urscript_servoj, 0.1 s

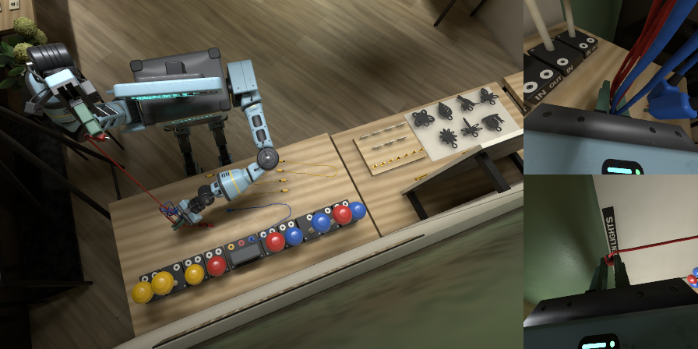R joints 164 17 -45 55 63 -80 107, 499 -146 1677, 92 38 -4, -2 -6 -100, 13. L joints 102 10 -97 89 38 -24 43, 545 -175 905, 39 -80 -46, -90 -44 -1, 6. Torso joints 410. Base. Camera 848 85 2208, -33 13 -94, 24 97 5
servoj([2.8588, 0.2885, -0.7847, 0.9554, 1.1025, -1.4042, 1.8689]) # right
rq_move(225) # right
servoj([1.7830, 0.1832, -1.6876, 1.5511, 0.6566, -0.4158, 0.7562]) # left
rq_move(241) # left
set_torso([0.410])
set_base([0.000, 0.000, 0.0000])

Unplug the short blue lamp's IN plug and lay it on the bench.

servoj([2.8619, 0.2873, -0.7848, 0.9514, 1.1016, -1.4011, 1.8618]) # right
rq_move(255) # right
servoj([1.7836, 0.1757, -1.7020, 1.5386, 0.6686, -0.4157, 0.7489]) # left
